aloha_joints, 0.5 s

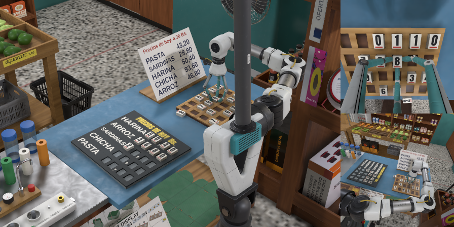R joints 88 72 -78 82 -93 93 -53, 552 -469 29, 0 0 -100, -45 -89 0, 32, tips 0 -22 200, 20 12 200, -19 11 200. Torso joints 254. Base. Camera -830 1106 1383, 60 -56 -57, -67 -74 1
[1.541, 1.255, -1.358, 1.430, -1.630, 1.630, -0.931, 0.18, 0.000, -0.022, 0.200, 0.020, 0.012, 0.200, -0.019, 0.011, 0.200, 0.254, 0.000, 0.000, 0.000]

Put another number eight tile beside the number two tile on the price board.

[1.541, 1.255, -1.359, 1.430, -1.630, 1.630, -0.931, 0.08, 0.000, -0.014, 0.199, 0.011, 0.004, 0.197, -0.013, 0.007, 0.198, 0.254, 0.000, 0.000, 0.000]
